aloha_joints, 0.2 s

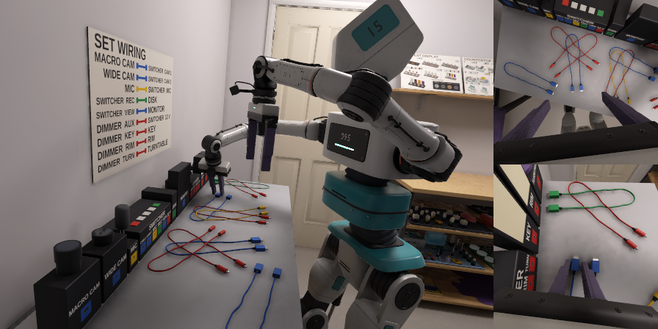R joints 87 54 -101 84 79 -99 155, 448 -441 26, -24 -35 -90, -82 57 0, 28. L joints 116 10 -90 79 114 -99 71, 440 4 280, 0 0 -100, 0 -100 0, 128. Torso joints 373. Base. Camera 734 792 468, -31 -92 -23, -95 29 9
[2.026, 0.182, -1.568, 1.387, 1.997, -1.730, 1.241, 1.00, 1.511, 0.939, -1.760, 1.460, 1.377, -1.732, 2.705, 0.22, 0.373, 0.000, 0.000, 0.000]

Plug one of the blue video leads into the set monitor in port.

[2.033, 0.179, -1.563, 1.375, 2.003, -1.740, 1.236, 1.00, 1.536, 0.935, -1.808, 1.459, 1.396, -1.703, 2.709, 0.22, 0.367, 0.000, 0.000, 0.000]
